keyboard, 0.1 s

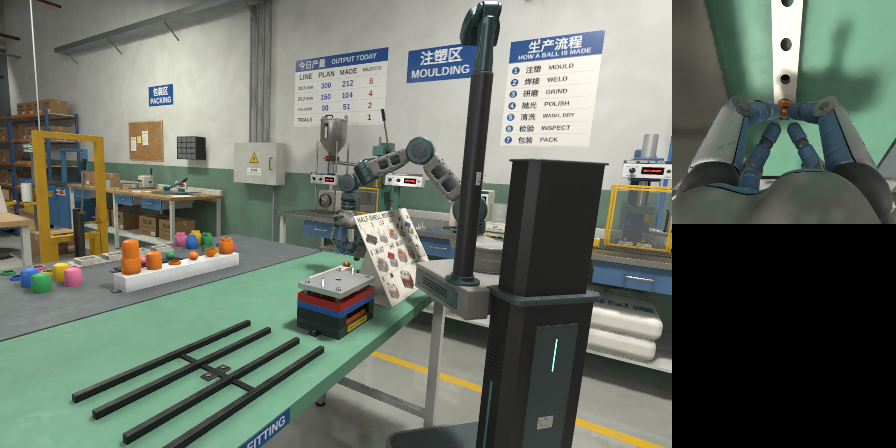R 55 310 1431, 0 100 0, -23 0 97, 21, tips 0 -20 157, 19 0 157, 0 20 157, -19 0 157. Base. Camera 1207, 1 15 99, 100 -5 0

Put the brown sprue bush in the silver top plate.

> d1 f1 z8 thumb 0 -15 3 index 19 0 4 middle 0 18 4 ring -20 0 4
